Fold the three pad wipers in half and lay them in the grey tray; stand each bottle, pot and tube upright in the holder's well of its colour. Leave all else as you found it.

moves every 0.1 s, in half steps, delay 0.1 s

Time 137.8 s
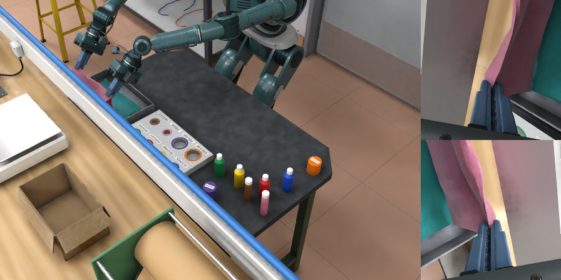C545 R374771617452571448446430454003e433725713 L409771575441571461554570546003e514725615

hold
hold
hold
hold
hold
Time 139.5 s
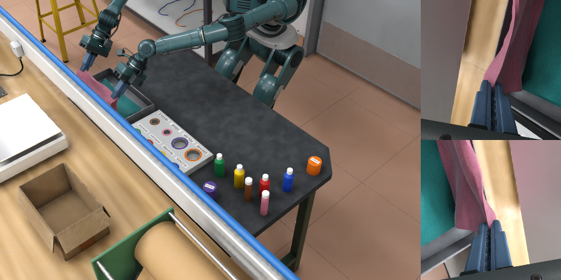C545 R378776621452571448445430455003e430725720 L414776579441570461554571546003e520723608

R520526517501500498500 L520528517501500498500
R520526517503500497500 L521526515503500497500
R519526518 L521526515503500497500
R520526517503500497500 L520524517503500497500
R520526517 L520524517
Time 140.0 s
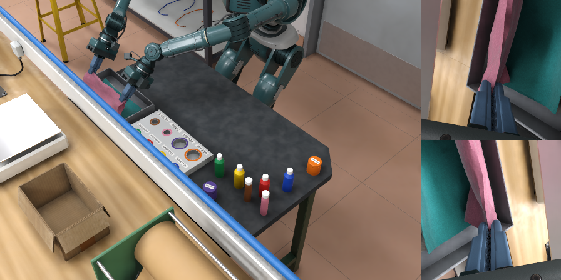C545 R383783625453572449445431454003e428726724 L419783583442572462555569547003e522722606

R520526517503500497500 L521526515503500497500
R521526518503500497500 L520526517
R520524517503500497500 L520526517503500497500
R520524517503500497500 L521524518504500495500
R520524517503500497500 L521522518
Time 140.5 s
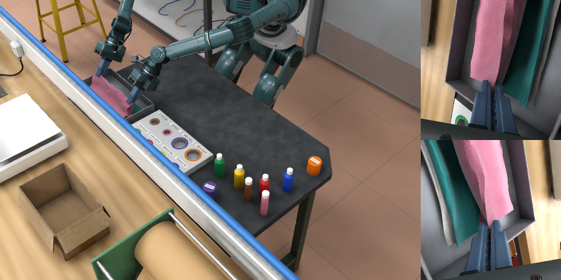C545 R389790630455574450443433452003e427727728 L425790588444574464556567549003e525723603

R520520517503500497500 L520520517503500497500
R518514516e498492509 L518516516
R514510512501500498500e499492504 L515512510501500498500
R509506508501500498500e499498504 L510506506501500498500
Re499502504 L505504504
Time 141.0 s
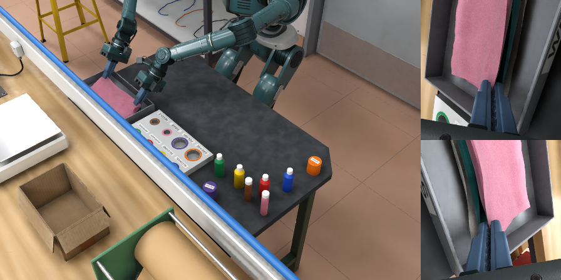C545 R393794634456576451442435451003e426727730 L429795591445576465558565550003e527723602

R502500501
hold
L500500500
hold
R499500502500500500513 L500498500500500500513
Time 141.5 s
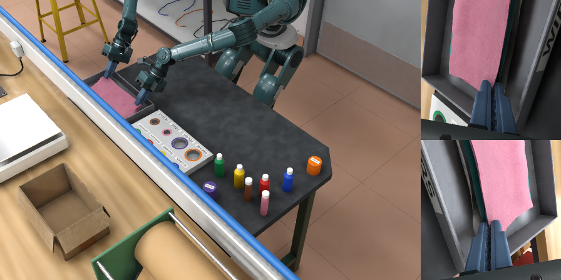C545 R394795634457576452441436451003e426727731 L430795592445576465558564550003e527723602

hold
hold
hold
hold
R503496503 L503496503
R508490506 L508490506
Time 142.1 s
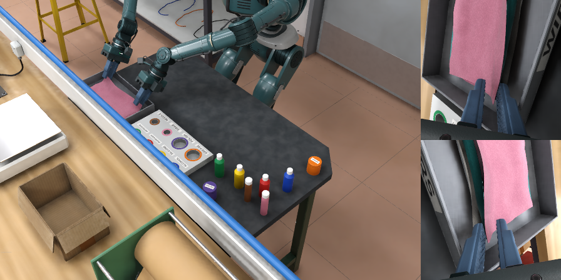C545 R394795634457576452441436451016e426727731 L430795592445576465558564550016e527723602

R512482510 L512482510
R515476513 L515476513
R517470514502500501500 L518470516
R520468517503500500500 L520468517500502497500
R523466517504500495500 L521466518502502494500
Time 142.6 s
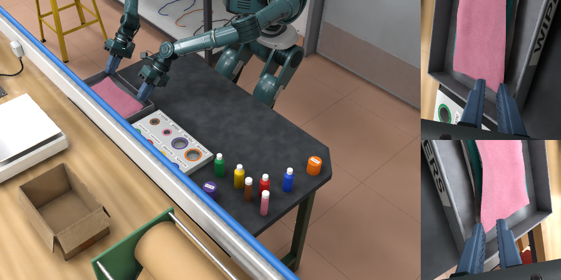C545 R397790637457576452441436451016e425724735 L433790595445576465558565550016e530719600

R521466518506500492500 L521466518506500492500
R520466517508500491500 L521466518508500491500
R520466517508500491500 L520466517508500491500
R518470516506500492500 L517468514506500492500
R515474513506500492500 L515472513506500492500
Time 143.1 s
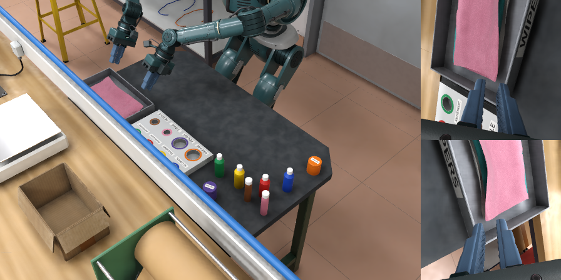C545 R403780642461581456438442447016e425718739 L439780600450581470562558552016e534712599

R511480509505500494500 L512480510505500494500
R508486506 L508486506504500495500e502484504
R505492504501500498500 L503492503e499488504
Le499496502
hold
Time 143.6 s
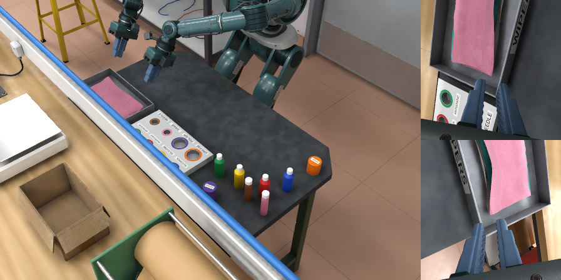C545 R406775644465584459435447445016e426715741 L441775602454585473565553555016e536708599

hold
R498502496501500498484 L507500495502494501504
R495504490 L512500489503490505507
R494504485501500498500 L519500484506484508500
R491506482503500497500 L525500479508480509500
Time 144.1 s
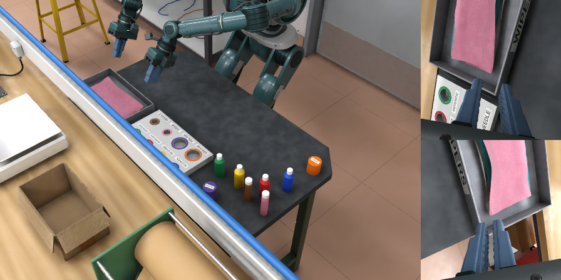C545 R405776643466585460435448445000e426715738 L443775601453584472561553559023e538708597

R490506478504500495500 L530500473508476512500
R491508474504500495500 L535500472511472515505
R492510472503500497500 L536500470511470515500
R491510474503500497500 L536498470511470515500
R492510475504500495500 L536500470511470515500
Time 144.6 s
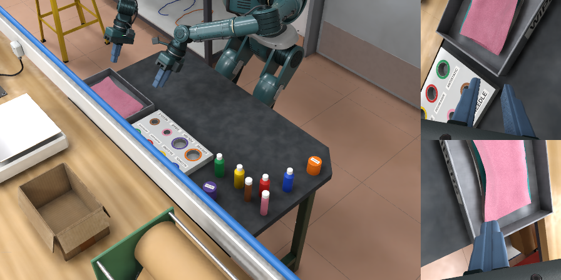C545 R403778637468587463433452444000e427717732 L451775594450581468540553574028e547708593

R495510475504498495500 L536500470511470515505
R496510473504500495500 L536500470511470515500
R498510475504500495500 L536498470511470515503
R499512476503500497500 L537500469511470515500e540506490
R501512477501500496500 L537502469511472515500
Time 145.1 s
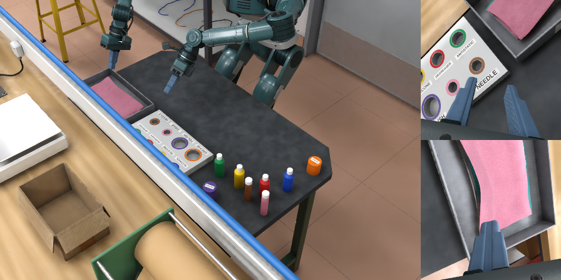C545 R401781630473590466431457442000e429720722 L461775586449577463509548587036e558711589

R504512474504500495500 L537500469511472515500
R508512472504500495500 L536500470512470513505
R510512469503500497500 L536500470511470515500
R509512471503500497500 L537500471511470515500
R510514472504500495500 L539500470511470515500
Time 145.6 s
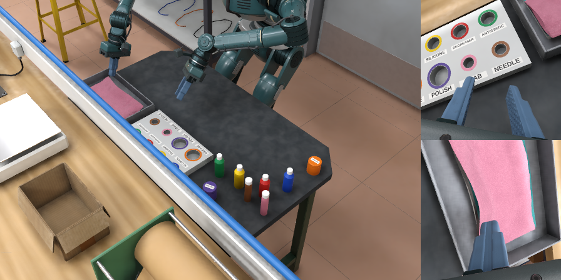C545 R403784623476592468430461440000e433724713 L471775578449574457479538590041e569714586

R509514477504500495500 L537500469511470515505e538506498
R507516482503500497500 L536500470511472515500
R506518490503500497500 L536500470511472515503
R504518493 L539500470511470515500
R503522497 L539500470511470515500
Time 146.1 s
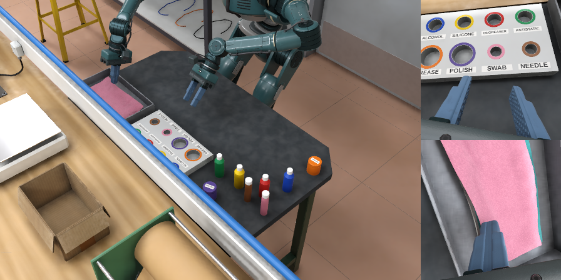C545 R405788618480594472428466439000e438728705 L481775570451572451450523584049e580718586

R503526500 L539500470512470513500
R503528503 L537502469512470513505
R503528503 L535500472510472513500
R503526503 L528500476508478512500
R505520504 L521500484506484508500
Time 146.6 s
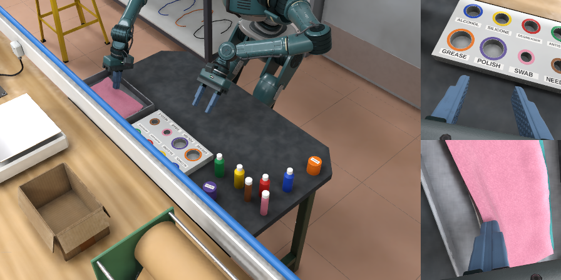C545 R406795618480594472428466439000e439731704 L492775561456571446427506568054e589721586

R503514503 L516502487505488507500
L508500494
R500502500 L501500498502498501503
hold
hold
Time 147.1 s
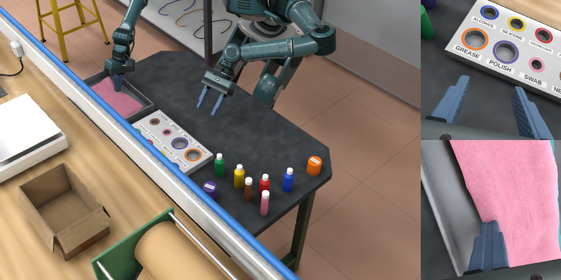C545 R407798618480594472428466439000e438733704 L495775559457571444421500561055e592723587

hold
hold
R500506500
R500510500
hold
R500506500500500500500
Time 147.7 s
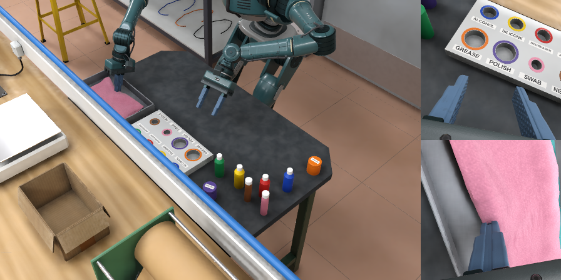C545 R407799618480594471428466439000e438733704 L495775559457571444421500561057e592723587

R500494500
R500480503
R502460504e492470509
R505446507e491462514
R508442512e489460519
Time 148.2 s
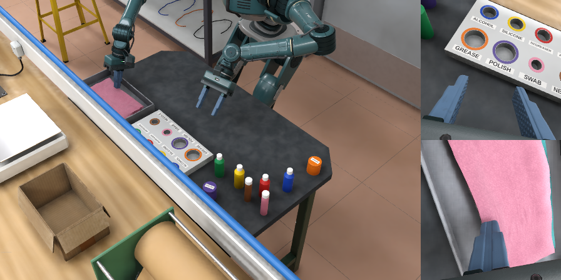C545 R407792619480594471428466439000e437730706 L495775559457571444421500561057e592722587

R510446522503500497520
R513448537504500495500
R517454551504500495530
R521460562504500495500
R523464572505500494522
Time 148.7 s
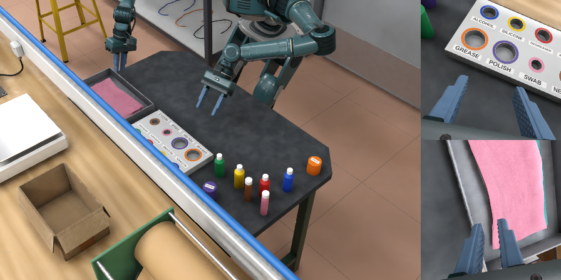C545 R410779628482595473427469439023e433719715 L495775559457571444421500561057e592722587

R525470576505500494500
R525474576505500494514
R523480572505500494500
R521482571505500494511
R523484569505500494500
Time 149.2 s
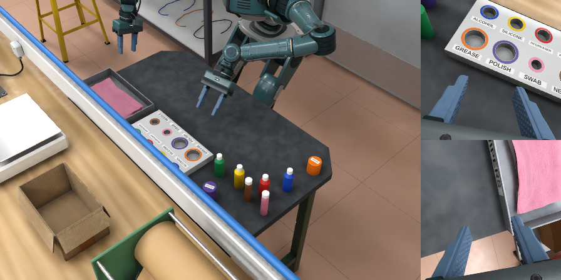C545 R417771650487597478426476437059e427712737 L495775559457571444421500561057e592722587

R523482569506500492511
R523484572506500492500
R523486572505500494511e501490561
R523488572505500494500e504490561
R523490572505500494511
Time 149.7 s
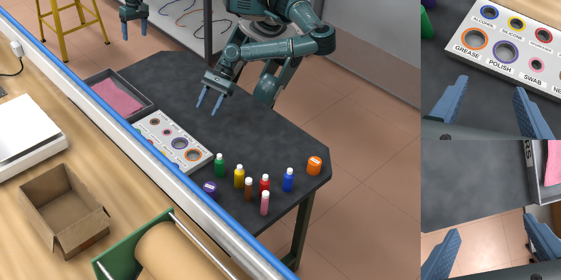C545 R423767667492598482425482437080e426710751 L495775559457571444421500561057e592722587

R525492573506500492500
R525492573506500492512
R521494568505500494500
R519496558504500495512
R515498544504500495500
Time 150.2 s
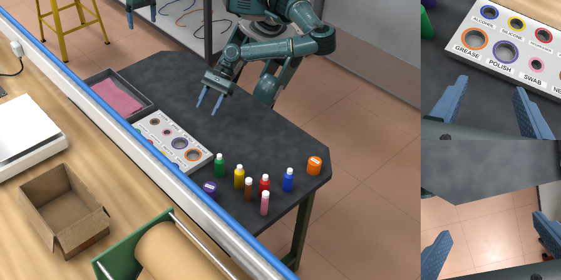C545 R429765686497599486424489436105e428711768 L495775559457571444421500561057e592722587

R510500529
R506500515
hold
hold
hold
B500502500
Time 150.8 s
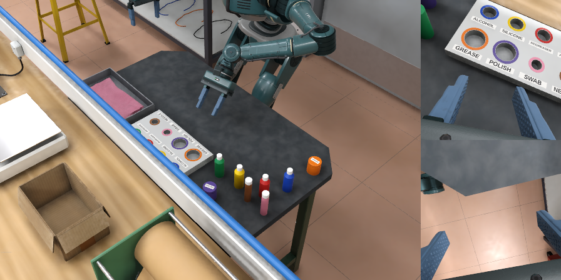C545 R431765692499599487424491436110e430713774 L495775559457571444421500561057e592722587

B501506500
B502512500
B503519500
B503525500
B504529500
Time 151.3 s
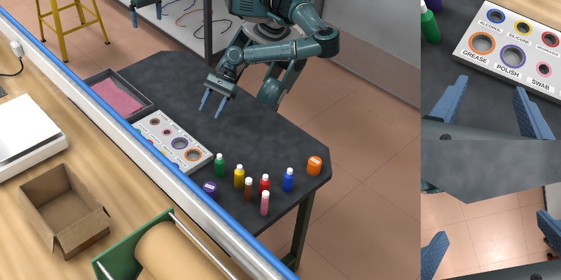C545 R434765687499599487424491436110e432713770 L499775554457571444421500561057e595722583

R500500500 B504532501
B504534501
B505534500
B505534500
B504532500
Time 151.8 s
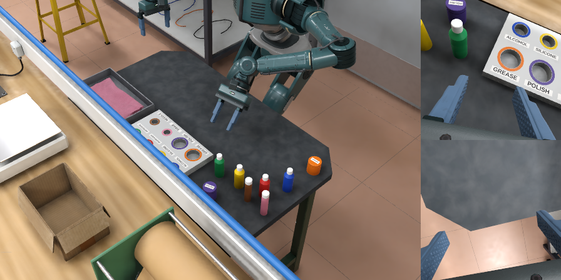C545 R444765671499599487424491436110e441713755 L509775538457571444421500561057e604722568

B504530500
B504525500
B503519501
B502513500
B501508500
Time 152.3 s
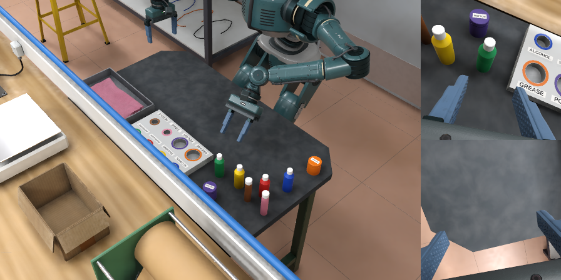C545 R452765659499599487424491436110e449713742 L516775526457571444421500561057e612722555

hold
hold
hold
L497504495
L493508489
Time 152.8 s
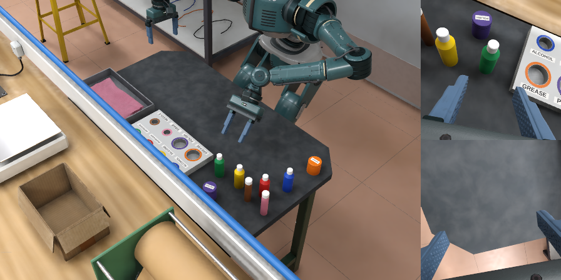C545 R452765659499599487424491436110e450713741 L517775525457571444421500561057e613722554

L490512484
L487514481
L484520476
L484522473
L484524473499502502500
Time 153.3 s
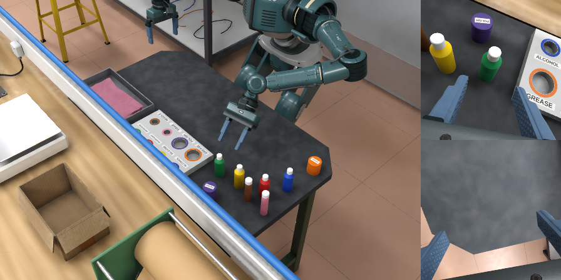C545 R452765658499599487424491436110e450713741 L513780519457571444421500561057e609724553

L484524473
L482524474
L481526476
L481528476
L483528477
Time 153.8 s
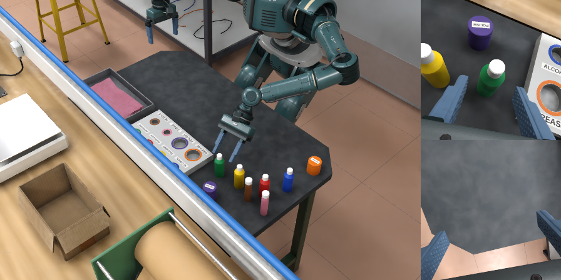C545 R452765658499599487424491436110e450713741 L509786513457571444421500561057e604726552

L483524480e473506498
L486522483e477502499
L489518488
L494514492
hold
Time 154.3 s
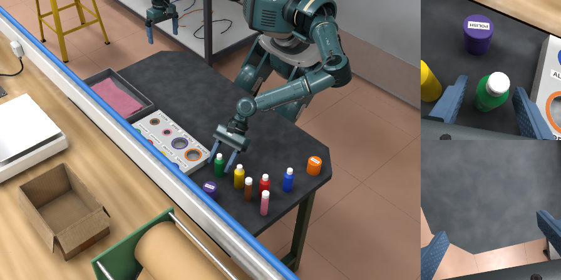C545 R452765658499599487424491436110e450713741 L505792508457571444421500561057e597728551

hold
hold
L501500498500500500497
hold
L500500500500500500497
hold
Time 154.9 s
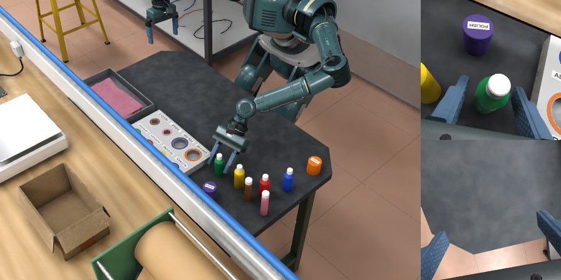C545 R452765658499599487424491436110e450713741 L505793508457571444421500561054e597728552

L500500500500500500497
hold
L500500500500500500497
hold
L500500500500500500497
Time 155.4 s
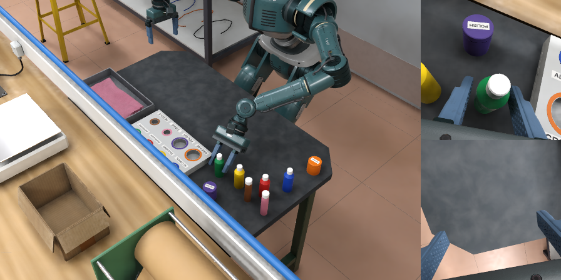C545 R452765658499599487424491436110e450713741 L505793508456571444421500561044e597728552

hold
L500500500500500500497
hold
L500500500500500500497
hold
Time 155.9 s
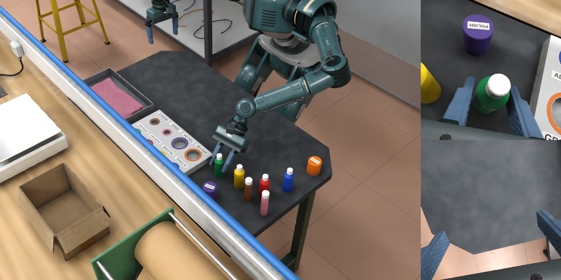C545 R452765658499599487424491436110e450713741 L505793508456571444421500561038e597728552

L500500500500500500497
hold
L500500500500500500497
hold
L500500500500500500497
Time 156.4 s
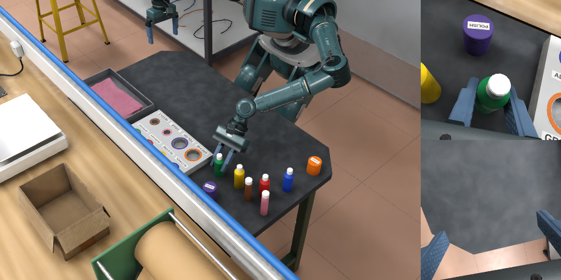C545 R452765658499599487424491436110e450713741 L505793508457571444421500561031e597728552

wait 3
L500488500
L499476502
L499462502
L496456505
L483458514500502500500
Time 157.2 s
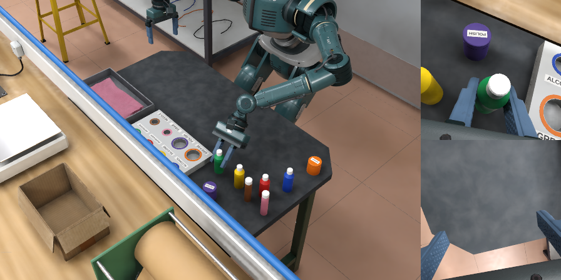C545 R452765658499599487424491436110e450713741 L505787508457571444421500561031e598726552

L467464527500506500500
L452476538500508500500e467486501
L447488544500510500500e456486502
L445494543500510500500
L445496540500510500500
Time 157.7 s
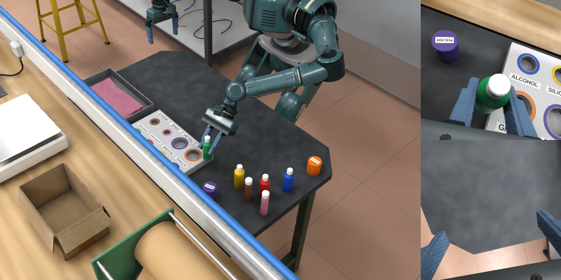C545 R452765658499599487424491436110e450713741 L494780517453571447425500567031e592723552

L445500540500510500500
L445500540500510500500
L445498540500510500500
L445498540500510500500
L442500540500510500500e449494514
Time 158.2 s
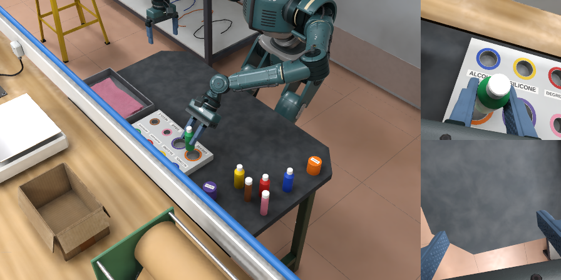C545 R452765658499599487424491436110e450713741 L478779528448571452432500573031e580723553

L442500540499510502500
L442498537499510502500
L443498536500510500500
L442500537500510500500
L440500536500510500500
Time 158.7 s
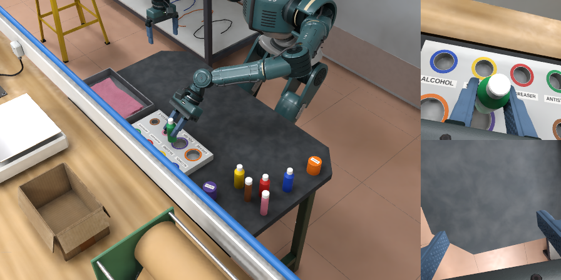C545 R452765658499599487424491436110e450713741 L463779538444571457439500579031e567723558

L439498535500510500500
L440498533500510500500
L437502533502510501500
L432502531500508503500e444510539
L431504528499508502500e441512544
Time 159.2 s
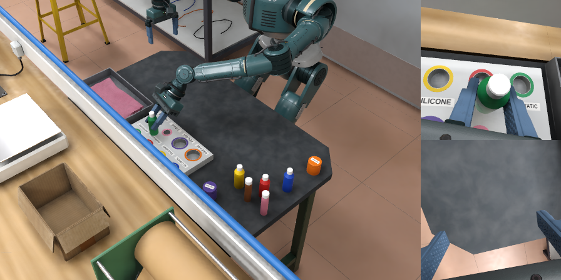C545 R452765658499599487424491436110e450713741 L444780547440571463447500585031e550726567

L434504528500510500500e447516547
L448506521500508500500
L463508516499506502500
L477514509499504502500
L486518507
